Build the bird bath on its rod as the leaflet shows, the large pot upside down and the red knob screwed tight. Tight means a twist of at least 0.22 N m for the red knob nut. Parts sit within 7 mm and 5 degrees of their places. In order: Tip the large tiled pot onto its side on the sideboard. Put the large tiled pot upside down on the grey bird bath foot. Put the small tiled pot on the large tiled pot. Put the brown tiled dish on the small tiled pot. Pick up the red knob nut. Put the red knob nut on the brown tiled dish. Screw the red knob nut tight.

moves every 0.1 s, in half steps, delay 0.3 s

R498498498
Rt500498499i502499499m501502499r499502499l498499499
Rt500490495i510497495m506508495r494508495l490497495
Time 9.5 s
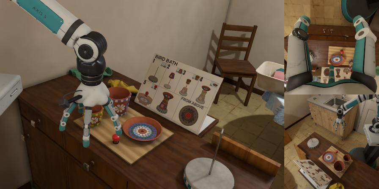C530 R471624414500600500502500600158t500410647i585472647m553573647r447573647l415472647e383512431

Rt500481488i519494489m512516489r488516489l481494489
Rt500476483i523493484m514520484r486520484l477493484
Rt500482485i518494486m511516486r489516486l482494486
Rt500491491
Rm503504496r497504496
hold
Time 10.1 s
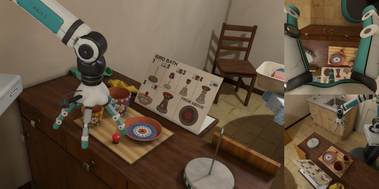C530 R471623414500600500502500600158t500388633i605466635m565590635r435590635l395466635e384512431

hold
R496496500
R496488500e500488500
R498476500e500476500
R498464498e500466500
R498456498e498460500
R498446498e496456502
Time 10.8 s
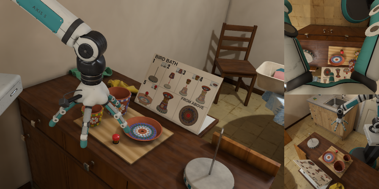C530 R471622414500600500502500600158t500384627i611464630m569596629r431596629l389464630e383511431

R498448500e496456502
R496454500e498458500
R496458500e500458500
R498458498e500458500
R498456498e500458500
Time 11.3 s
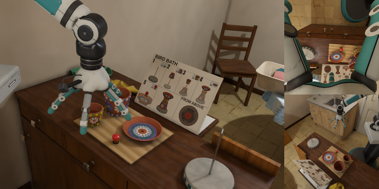C530 R471612414500600500502500600158t500384627i611464630m569596629r431596629l389464630e383501431

R498460498e502458500
R498460500e502458500
R496458500e500458500
R496456498e498458500
R496454498e498458500
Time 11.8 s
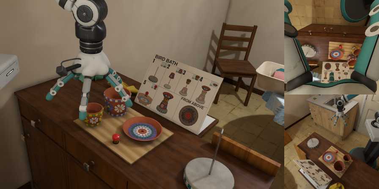C530 R471600414500600500502500600158t500384627i611464630m569596629r431596629l389464630e383489431

R498458498e500458500
R498456500e500458500
R498456500e500458500
R498458498e500458500
R496462498e502460500
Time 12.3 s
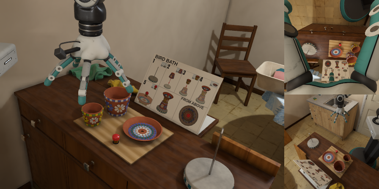C530 R471588414500600500502500600158t500384627i611464630m569596629r431596629l389464630e383478431

R496470498e504462498
R498480498e506472499
hold
hold
hold
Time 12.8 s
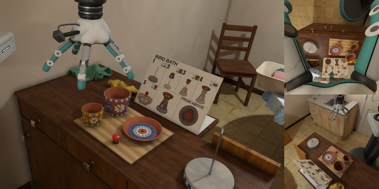C530 R471577414500600500502500600158t500384627i611464630m569596629r431596629l389464630e383467431

R496496500
hold
B501499502
B506497513
B514492530
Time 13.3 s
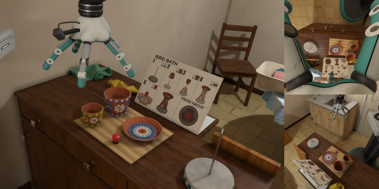C530 R471577414500600500502500600158t500384627i611464630m569596629r431596629l389464630e384465431

B521488545
B524486552
B523488549
B517491537
B508495519
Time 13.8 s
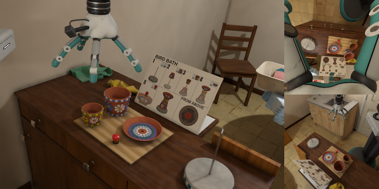C530 R477576421500600500494500600158t500384627i611464630m569596629r431596629l389464630e389465431

B505496514
B509492525
B516486542
B520483551
B521483550
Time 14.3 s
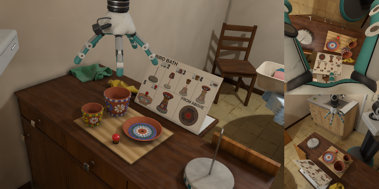C530 R486577433500600500482500598158t500384627i611464630m569596629r431596629l389464630e397465432

B517486540
B509492523
B504496514
B506492521
B512484538
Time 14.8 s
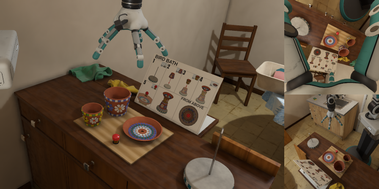C530 R495577447500600500468500595158t500384627i611464630m569596629r431596629l389464630e407465433

B517479550
B518478551
B515482543
B509489527
B503495514
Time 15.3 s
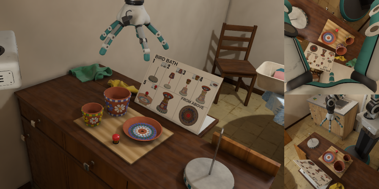C530 R498576459500600500456500590158t500384627i611464630m569596629r431596629l389464630e413465433

B503492518
B508485534
B512478548
B513476552
B512478547
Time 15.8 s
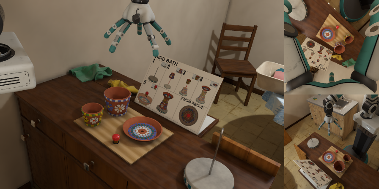C530 R500576468500600500446500584158t500384627i611464630m569596629r431596629l389464630e418465434

B508485533
hold
hold
hold
hold
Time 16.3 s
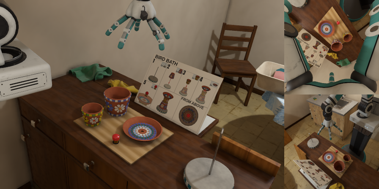C530 R503577481500600500433500574158t500384627i611464630m569596629r431596629l389464630e426465434

hold
hold
hold
hold
R497500500
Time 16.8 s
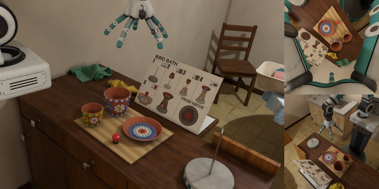C530 R502577482500600500433500574158t500384627i611464630m569596629r431596629l389464630e426465434

R494512508499504498500
R489528520497508497500
R482546537496510493500
R478562551495514491500
R473572560494518490500
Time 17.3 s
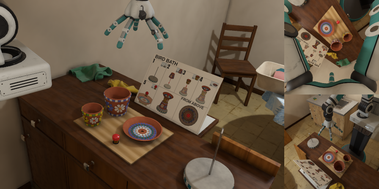C530 R501578483500600499434501575158t500384627i611464630m569596629r431596629l389464630e427466435

R471578565495520488500
R468580564495520488500
R468578564495520488500
R470578563495520488500
R470580563495520488500
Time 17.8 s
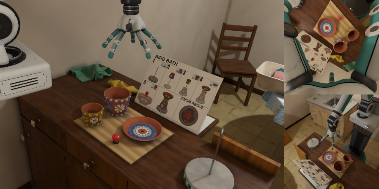C530 R496593495507600494444509583158t500384627i611464629m569596629r431596629l389464630e432470446

R471580565495520491500
R471578565495518491500
R473578563495518488500
R470580563495520488500
R470580563495520488500
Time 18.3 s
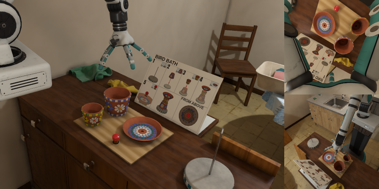C530 R488617515516598485464520591158t500384627i611464629m569596629r431596629l389464630e438483467

R471580565495520488500
R471578565495518488500
R473578563496518490500
R475570556496518490500
R478560548496514493500
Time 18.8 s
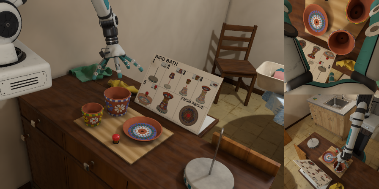C530 R481637532522595476482528594158t500384627i611464629m569596629r431596629l389464630e437504489

R483542533498510494500
R490526519499506496500
R497510508
hold
hold
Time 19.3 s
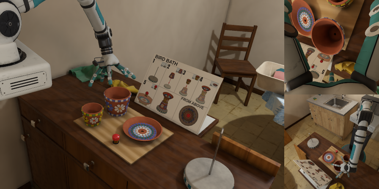C530 R474658548525591466501534594158t500384627i611464629m569596629r431596629l389464630e434528501

hold
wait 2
R499496496
R500496494
hold
hold
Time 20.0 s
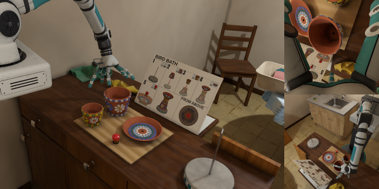C530 R474659550526590466502534594158t500384627i611464629m569596629r431596629l389464630e433531502

hold
R503512492t500504504i496501503m498496503r502496503l504501503
R505526485t500505505i494502504m497495504r503495504l506502504
R510540481t500505504m497496503r503496503
R513546478t500505504i495502503m497496503r503496503l505502503
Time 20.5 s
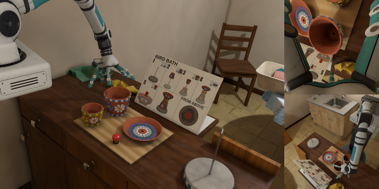C530 R474659549526591466502534594158t500384627i611464629m569596629r431596629l389464630e434530502

R513548478503502500500t500506505i495502503m497496502r503496502l505502503
R513546478t500505504m497496502r503496502
R510538481500500500500t500505504i496501503m497496503r503496503l504501503
R507526486t500505504i495502504m497496504r503496504l505502504
R503512492t500505504i495502504l505502504
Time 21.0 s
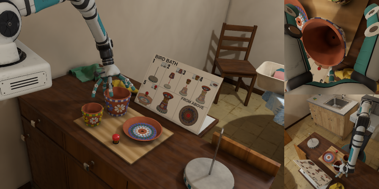C530 R477670545525591466503534594158t500391634i604466634m565589634r435589634l396466634e436537502

R502502496t500505504i495502504m497496504r503496504l505502504
Rt500505504i495502504m497496504r503496504l501500501
Rt500500499i495501504m497495504r503495504
Rt500500499i494502504m496495504r504495504
Ri493502504m496495504r504495504
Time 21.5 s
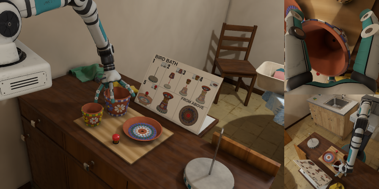C530 R478676543525591466503534594158t500399640i597469639m561584638r439584638l402468639e438542502

Ri493502504m496495504r504495504l501500500
Ri493502503m497495503r503495503
Ri494502501m496495502r504495502
Ri495502500m496495501r504495501
Ri496501500m498497501r502497501
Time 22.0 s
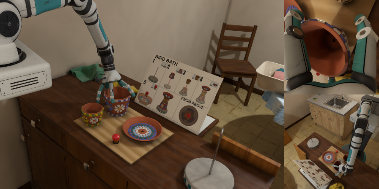C530 R478676543526591466503534594158t500399640i589471645m556577644r444577644l401468638e438542502

Ri495502500m497496500r503496500
Ri495502500m497495500r503495500
Ri495501500
Ri496501500m497496500r503496500
Ri496501500m497496500r503496500
Ri496502500m497496500r503496500
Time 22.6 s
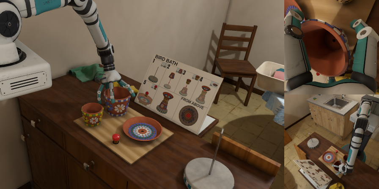C530 R478676543525591466503534594158t500399640i578475647m549568647r451568647l402468638e438542502

Ri496502500m497496500r503496500
Ri495502500m497496500r503496500
Ri495501500m497496500r503496500
Ri495501500m497496500r503496500
Ri495501500m497496500r503496500
Ri495502500m497496500r503496500
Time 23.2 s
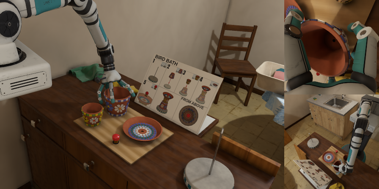C530 R478676543525591466503534594150t500398639i569478647m544560646r456560646l402468638e438542502

Ri495502500m497496500r503496500
Ri495502500m497495500r503495500
Ri495502500m497496500r503495500
Ri495501500m497496500r503496500
Ri495501500m497496500r504496500
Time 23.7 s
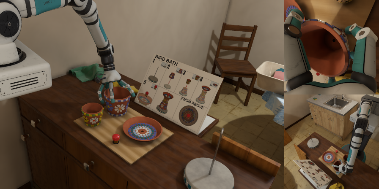C530 R478676543525591466503534594141t500398639i562480647m539554646r461554646l402468638e438542502

Ri495501500m497496500r501500500
Ri500501500m497496500
Rm497496500
Rm497496500
Rm497496500
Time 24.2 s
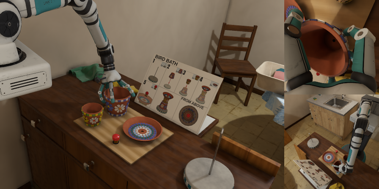C530 R478676543525591466503534594134t500398639i557481647m535548646r463551646l402468638e438542502

Rm497496500
Rm497496500
Rt500514506i492502500m496494499r505493500l507502504
Rt500538511i474508496m485480495r516478497l525508510
Rt500550509i459513488m476467486r526464489l543514512
Rt500553507i455513484m473462481r529459484l550515510
Rt500550507r529457484
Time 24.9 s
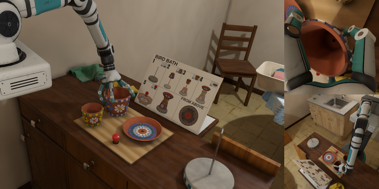C530 R478676543525591466503534594130t500398639i558482647m531543646r463551646l402468638e438542502

Rr528456484
Rr527457485l548512510
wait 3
R499488498
R499474498t500549507m473461481r527456484l547512510
R496452498503498503500i455511484m473461481r526456485
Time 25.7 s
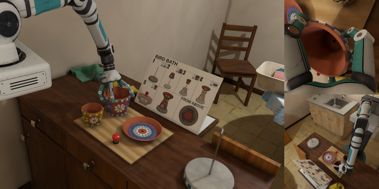C530 R478676542525590466503535594125t500403641i555485647m530543646r465552646l405472640e438542502

R489438496502496506500
R480436496505492512500
R470446496507488518500
R466462498510486523500
R461476497509484526500
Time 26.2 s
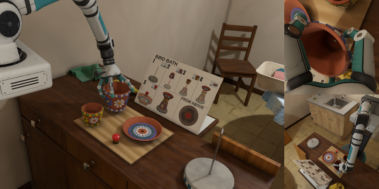C530 R477667542523592468500533594125t500405642i555486647m530544646r465553646l405472640e437533501

R459482499511482528500t500546506i456511484
R458482497512480529500
R459482496512480529500l546510509
R459482496511482528500
R458482497511482528500
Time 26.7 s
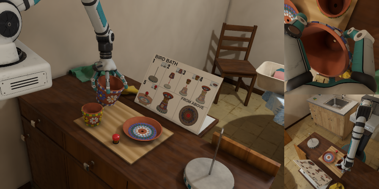C530 R466660543505598480479521595125t500405642i555486647m530544646r465553646l405472640e437520497

R458482497511482531500
R458484497511482531500
R461484497512482529500t500545507m472460480
R461484497512482529500
R459482499512482529500l545511510
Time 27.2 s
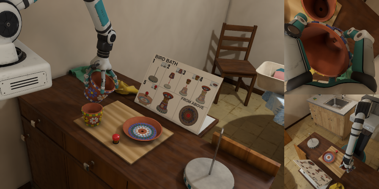C530 R455657543483598488461504592125t500405641i555486647m530544646r465553646l405472640e439514494

R458484497512480529500
R458484497512480529500
R458484497512482529500
R459484499512482529500
R461484497512482529500
